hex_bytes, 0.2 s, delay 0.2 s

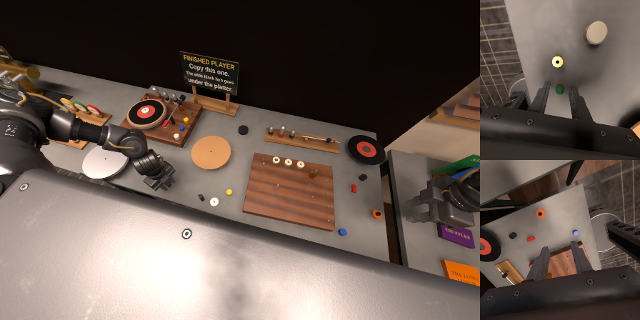R 490 500 115, 0 100 0, -41 0 -91, 39. L -321 735 287, -1 100 0, 57 1 82, 35. Base. Camera 752, 0 87 49, 100 0 0

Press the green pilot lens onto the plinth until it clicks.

800800800800800800A5A7FF7FC81080980C805FF3800800800
